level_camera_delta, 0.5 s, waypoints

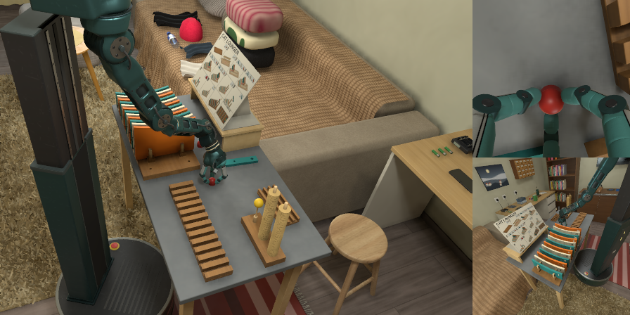R 40 1230 1239, -1 100 -6, -89 2 45, 27, tips 0 -22 152, 19 11 152, -18 10 153. Base. Camera 2014, 8 66 75, 99 -11 0

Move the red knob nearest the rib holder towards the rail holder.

R500502500499500501518t500491500i507504500m491505500 B500500500
